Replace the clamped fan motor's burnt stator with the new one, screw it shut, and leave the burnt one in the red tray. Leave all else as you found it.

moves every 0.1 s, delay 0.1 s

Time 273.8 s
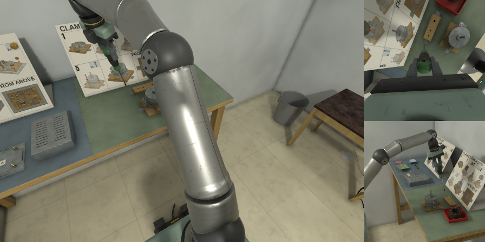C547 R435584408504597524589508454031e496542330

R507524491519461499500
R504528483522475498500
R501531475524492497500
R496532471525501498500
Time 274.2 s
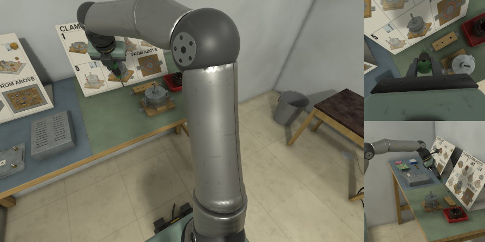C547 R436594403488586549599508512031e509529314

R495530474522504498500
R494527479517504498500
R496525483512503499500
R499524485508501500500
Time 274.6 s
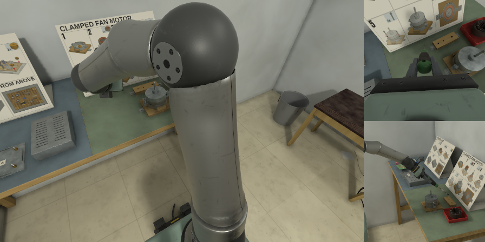C547 R434608392492566575599500510031e503525302

R501527487505500500500
R502528489504500501500
R501528491504500501505
R501526493504501500500
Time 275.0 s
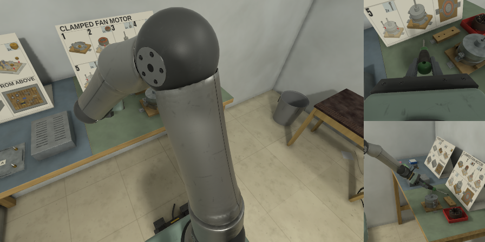C547 R434619386492557582600500510032e499527303

R501523495503501500500
R501518497503500500500e492508514
R501515498502500500500
R500511499
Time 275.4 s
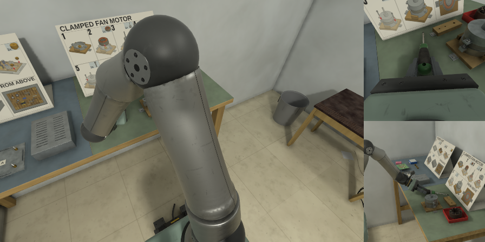C547 R435629383492551586600500509032e494530309

R500506499500500500500
R500503500499500500500
R500501500
hold
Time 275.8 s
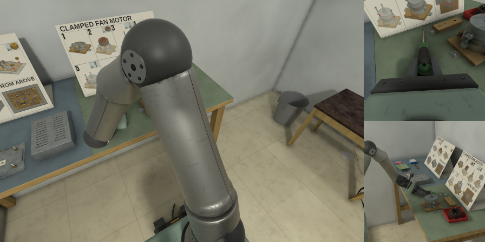C547 R435632383492549587600500509031e492532312

R500501500499500500515
hold
hold
hold
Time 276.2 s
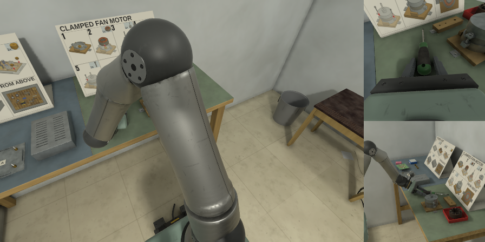C547 R435632383492549587600500509046e492532312

hold
hold
R501488497497500500500
R501476495495500499514
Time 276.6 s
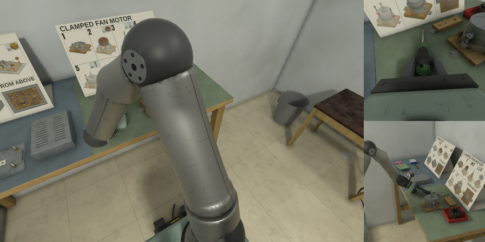C547 R435631383492551586600500509046e492532311

R501467495494500499500
R500463496493500499500
R500458496493500500500
R500457498493500500500
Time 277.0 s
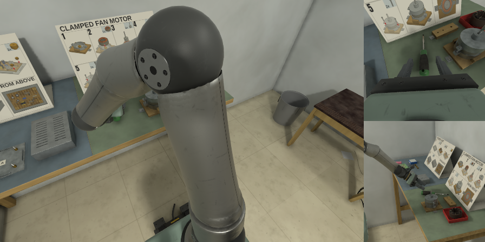C547 R435616381493559581600500509060e500526301

R500465500495500500500
R499477499497500500500
R500490500498500499500
R500497500
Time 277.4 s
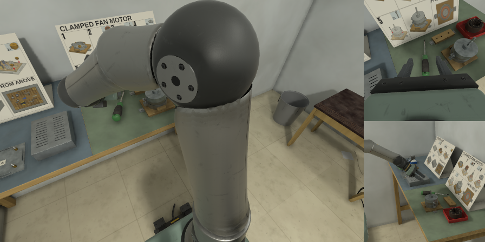C547 R435603380493564576600500509060e506522292

hold
R500500500
hold
hold
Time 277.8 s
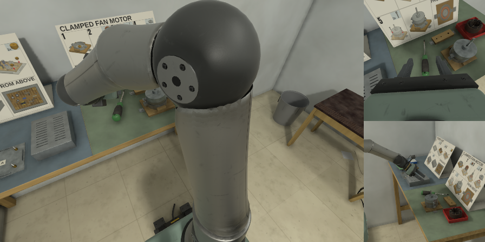C547 R435602380493564576600500509060e506522292

hold
hold
hold
hold
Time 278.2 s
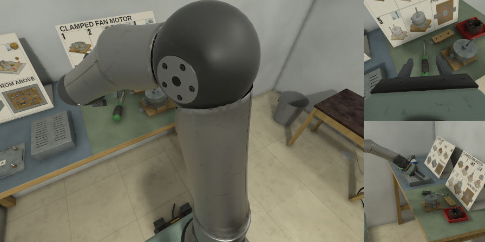C547 R435602380493564576600500509060e506522292

hold
hold
hold
hold
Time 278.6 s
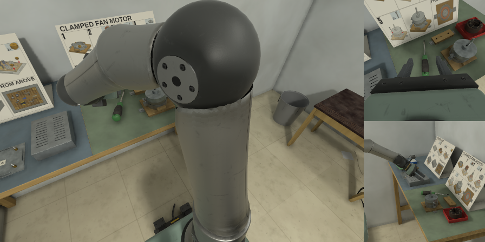C547 R435602380493564576600500509060e506522292

done
